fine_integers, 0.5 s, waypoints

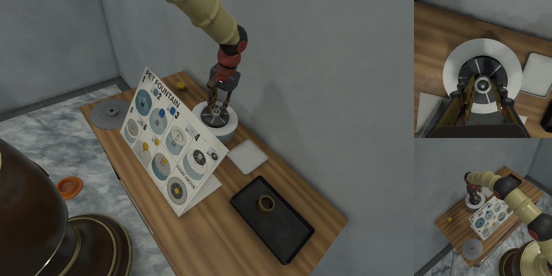R 729 -289 130, -1 0 -100, 0 -100 0, 35. Base. Camera 190 -510 687, 56 25 -79, 54 -83 12
72949,-28852,12988,-31414,29,133,3471,0,0,0

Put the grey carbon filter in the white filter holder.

72888,-28811,10577,-31404,6,-15,0,-3,-13,1
